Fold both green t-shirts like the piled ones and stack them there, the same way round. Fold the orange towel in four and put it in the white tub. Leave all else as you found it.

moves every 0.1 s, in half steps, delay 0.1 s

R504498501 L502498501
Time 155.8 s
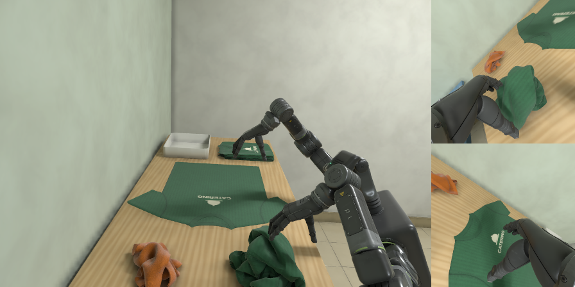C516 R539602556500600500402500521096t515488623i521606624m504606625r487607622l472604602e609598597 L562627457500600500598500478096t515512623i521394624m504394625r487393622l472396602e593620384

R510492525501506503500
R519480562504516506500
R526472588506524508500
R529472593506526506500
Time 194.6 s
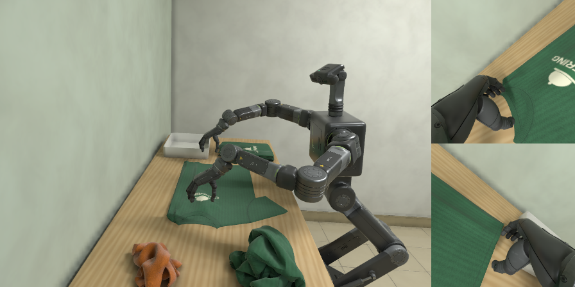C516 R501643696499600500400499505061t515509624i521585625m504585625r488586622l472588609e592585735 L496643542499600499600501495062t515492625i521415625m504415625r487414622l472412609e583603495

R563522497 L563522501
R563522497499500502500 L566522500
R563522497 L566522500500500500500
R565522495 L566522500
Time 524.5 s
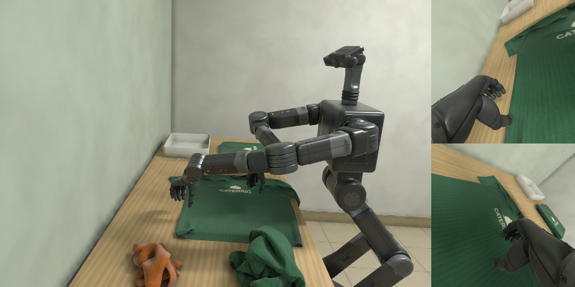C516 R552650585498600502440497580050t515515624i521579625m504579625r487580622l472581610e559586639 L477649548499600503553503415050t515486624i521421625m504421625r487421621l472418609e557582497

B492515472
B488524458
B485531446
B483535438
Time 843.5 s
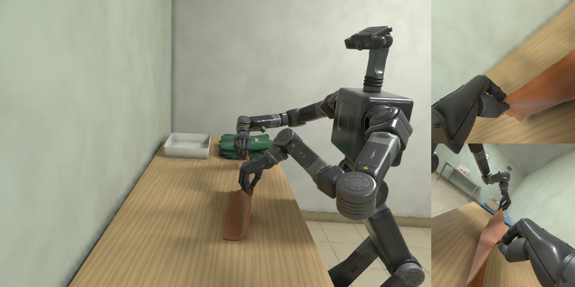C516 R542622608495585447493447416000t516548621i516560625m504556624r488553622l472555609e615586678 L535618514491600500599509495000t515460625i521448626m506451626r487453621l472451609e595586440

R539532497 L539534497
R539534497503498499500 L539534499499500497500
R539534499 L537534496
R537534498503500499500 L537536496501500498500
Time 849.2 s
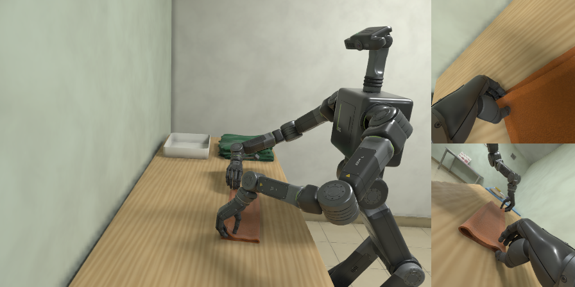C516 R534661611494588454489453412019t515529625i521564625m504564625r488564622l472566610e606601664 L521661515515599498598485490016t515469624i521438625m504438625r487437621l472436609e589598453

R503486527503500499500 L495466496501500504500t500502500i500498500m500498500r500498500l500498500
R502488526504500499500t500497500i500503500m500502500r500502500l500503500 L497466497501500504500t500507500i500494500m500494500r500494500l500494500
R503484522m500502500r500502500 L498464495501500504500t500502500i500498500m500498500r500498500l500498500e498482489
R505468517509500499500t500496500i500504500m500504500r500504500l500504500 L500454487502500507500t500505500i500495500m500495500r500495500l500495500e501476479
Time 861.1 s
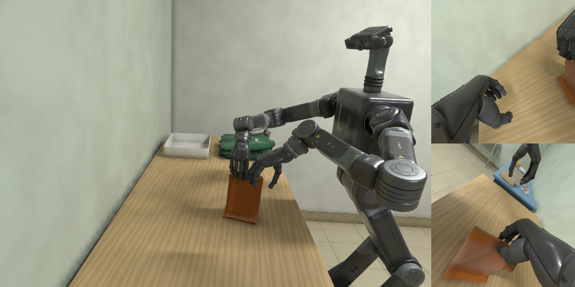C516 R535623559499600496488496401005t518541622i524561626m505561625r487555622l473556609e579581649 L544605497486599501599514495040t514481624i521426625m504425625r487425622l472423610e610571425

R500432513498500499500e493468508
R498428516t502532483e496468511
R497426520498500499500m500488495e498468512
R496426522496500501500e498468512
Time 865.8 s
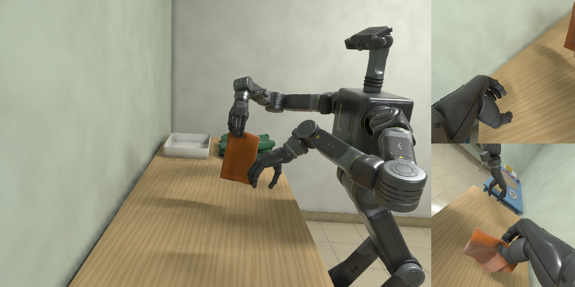C516 R531584576497600492483491402004t514542623i516562626m504560625r487554622l473555609e580564658 L544605497486599501599514495040t514481624i521426625m504425625r487425622l472423610e610571425

R492498582502514501500e539494546 L501498503
R491498581502514501500e537492540
R491498580502512501500
R491498580501514503500
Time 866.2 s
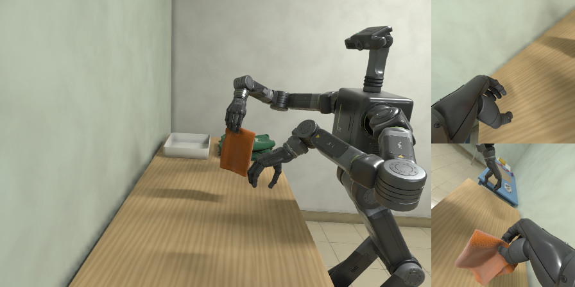C516 R529585593496600493473492404004t514542623i516561626m504560625r487554622l473555609e588563668 L544605497486599501599514495040t514481624i521426625m504425625r487425622l472423610e610571425

R493498580501514503500l500499500
R492498582501514503500
R491496581501514503500
R491498580502514501500
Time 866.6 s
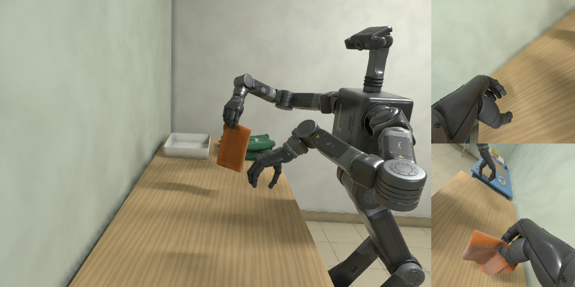C516 R527585611494600494464492407004t513542623i516561626m504560626r487555622l473555609e596563675 L544605497486599501599514495040t514481624i521426625m504425625r487425622l472423610e610571425

R492498578502512501500
R491498580501514503500
R493498580501514503500e534488523
R492498582501514503500 Le497494501
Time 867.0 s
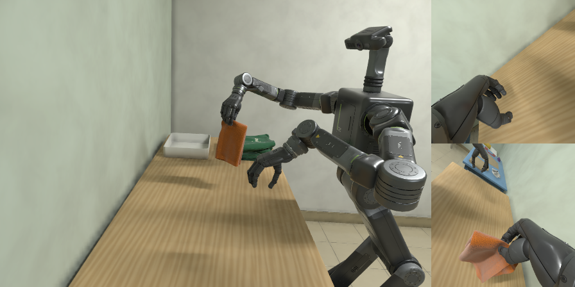C516 R524585627492600495455492411004t513542623i516561626m504560626r487555622l473554609e603562680 L544605497486599501599514495040t514481624i521426625m504425625r487425622l472423610e610571425

R491496580501514503500r501498500
R491496580502514501500
R491498580502514501500
R491498580501514503500r500498499
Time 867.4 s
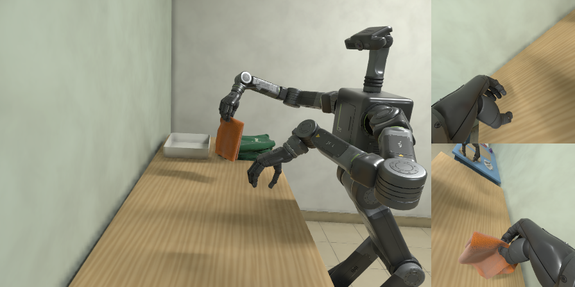C516 R522584645491600497447492416004t513541623i516561626m504561626r488555623l473554609e609560683 L544604497486599501599514495040t514481624i521426625m504425625r487425622l472423610e610570425

R492498578501514503500
R491498580501514503500
R491498580501514503500
R492498578502514501500
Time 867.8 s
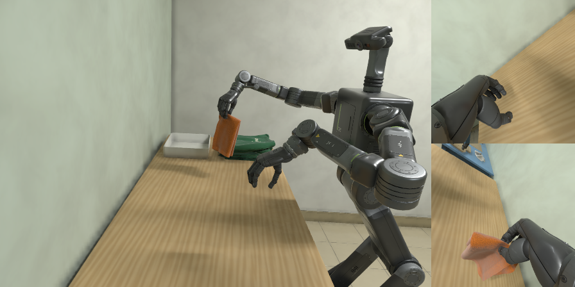C516 R520585662489599498439491422004t512541623i516561625m504561626r487555622l473554609e611560685 L544604497486599501599514495040t514481624i521426625m504425625r487425622l472423610e610570425

R492498578502514501500
R491496573501512503500t508533482
R495496545501508503500
R499496515
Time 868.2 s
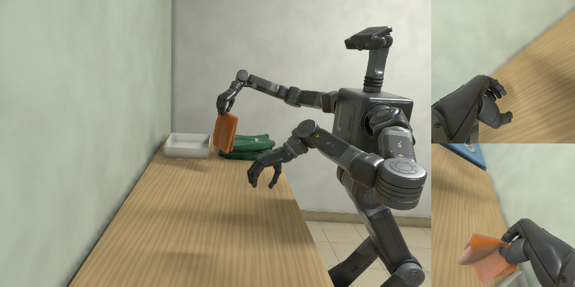C516 R518585678488599499432491427004t512541623i516560625m504561626r487555623l473554609e611559684 L544604497486599501599514495040t514481624i521426625m504425625r487425622l472423610e610570425

Ri503477491
hold
Rm501487494
Rr500497499
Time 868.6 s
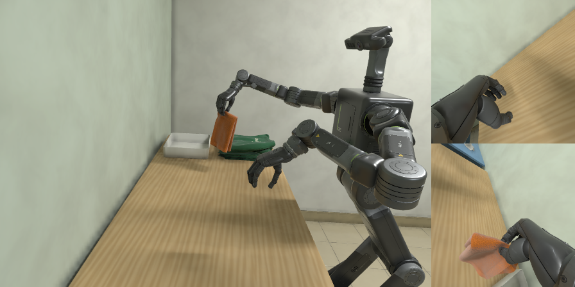C516 R518585678487599500431491428004t511541623i516560626m504561626r487555623l473554609e611559684 L544604497486599501599514495040t514481624i521426625m504425625r487425622l472423610e610570425

Ri504477490
R501496498
hold
hold
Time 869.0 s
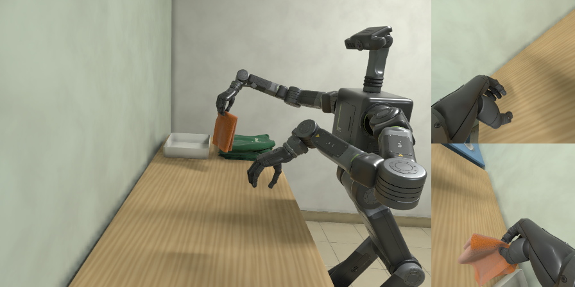C516 R518585678487599500431491428004t511541623i516560626m504561626r487555622l473554609e611559684 L544604497486599501599514495040t514481624i521426625m504425625r487425622l472423610e610570425

hold
hold
B499498501
B498493504
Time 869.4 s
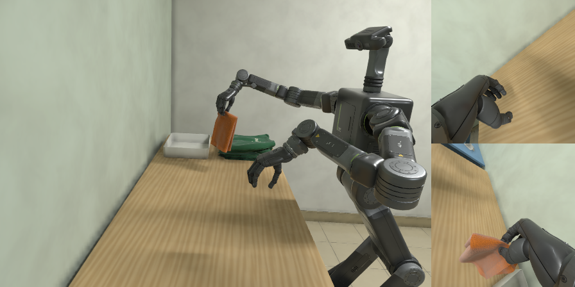C516 R518584678488599500431491428004t512541623i516560626m505561626r487555622l473554609e610559684 L544604497486599501599514495040t514481624i521426625m504425625r487425622l472423610e610570425

B496487507
B494482510
B493477513
B492472516
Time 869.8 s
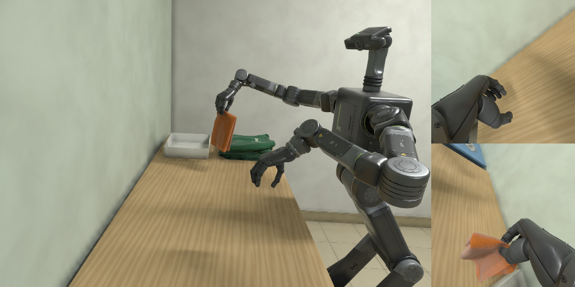C516 R517584681488599500433492426004t512541623i516560626m505561626r487555622l473554609e610559688 L547605500486599501599514498040t514481624i521426625m504425625r487425622l472423610e615570429

B490467519
B489463522
B488459525
B487455526
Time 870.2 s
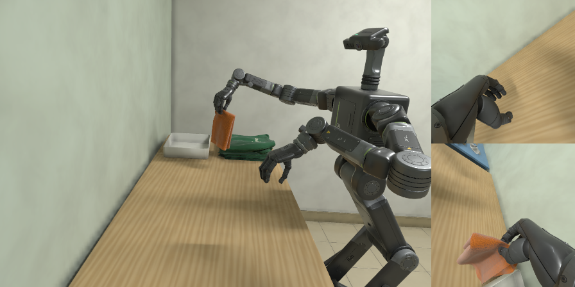C516 R514584688488599499438492422004t512541623i516560626m505561626r487554622l473554609e607559700 L556605509486599500599514504040t514481624i521426625m504425625r487425622l472423610e626570441

R502498501 B485451528
B484447531
B484444533
B484441534
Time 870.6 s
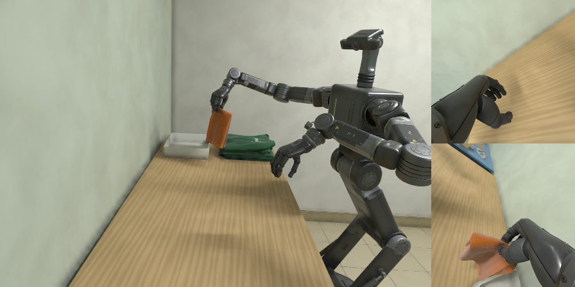C516 R510584697488599498445492417004t513541623i516560626m505561626r487554622l473554609e601559717 L567605523486599498598514513040t514481624i521426625m504425625r487425622l472423610e643570461

B483439535
B482437536
B481436537
B482435537
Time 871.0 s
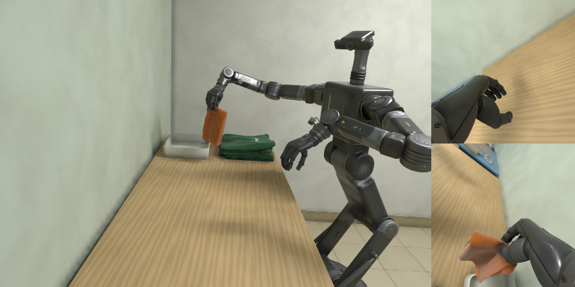C516 R503584709488599497454492411004t513541623i516560626m505561626r487554622l473554609e592559738 L579605542486599497596514523040t514481624i521426625m504425625r487425622l472423610e661570488

B482435537
B481434538
B481435538
B482435538
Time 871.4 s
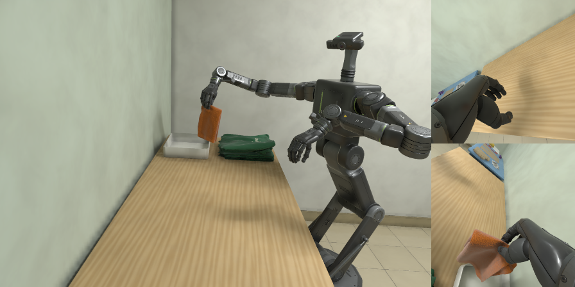C516 R495584720488599495465492407004t514541623i516561626m505561626r487553622l473554609e580559759 L590604564487599495593514534040t514481624i521426625m504425625r487425622l472423610e678570519

B483437536
B482438536
B483440535
B484443533
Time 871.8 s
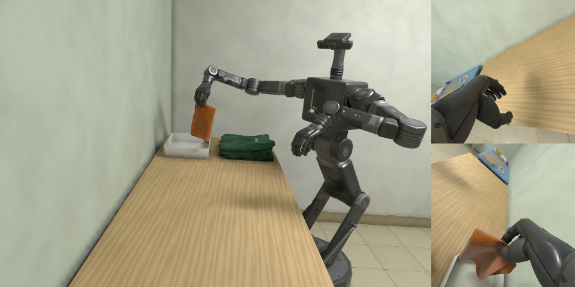C516 R486585730489599494476491403004t514542623i516561626m505561626r487553622l473554609e566559779 L598604585488599494589514544040t514481624i521426625m504425625r487425622l472423610e690570551

B484446531
B485450529
B486453528
B487457525
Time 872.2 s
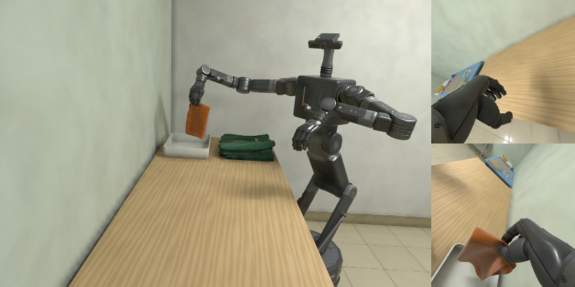C516 R478584738490599493485491402004t515542623i516561626m505560626r487553622l473554609e552559794 L602604604488599492584514552040t514481624i521426625m504425625r487425622l472423610e698570579

Rm500487494 B488460523
B490465520
B491470517
B493475514
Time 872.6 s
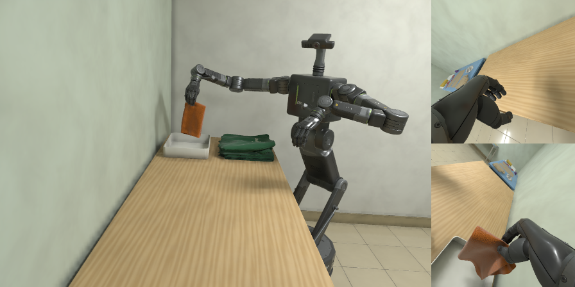C516 R472584742490599492491491401004t515542623i516561626m504560626r487553622l473554609e541559804 L605604616489599492581514558040t514481624i521426625m504425625r487425622l472423610e702570600

B494480512
B495485509
B497491505
B499496502
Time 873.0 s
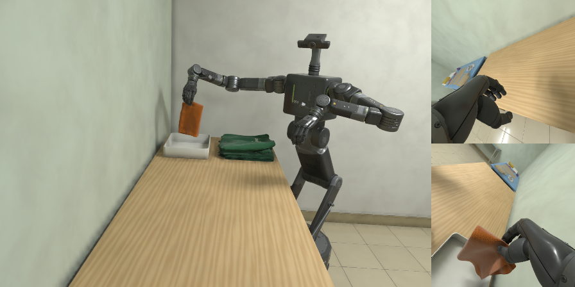C516 R468585744491599492495491401004t515542623i516561626m504560626r487553622l473554609e535559809 L605604623489599491578514561040t514481624i521426625m504425625r487425622l472423610e703570611

hold
hold
hold
hold
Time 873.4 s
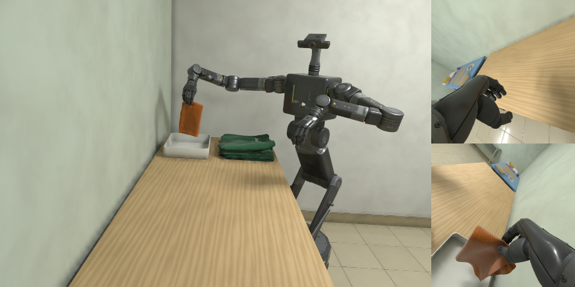C516 R468584744490599492495492400004t515542623i516561626m504560626r487553622l473554609e534559809 L605605624489599492578514561040t514481624i521426625m504425625r487425622l472423610e703570613

hold
hold
hold
hold
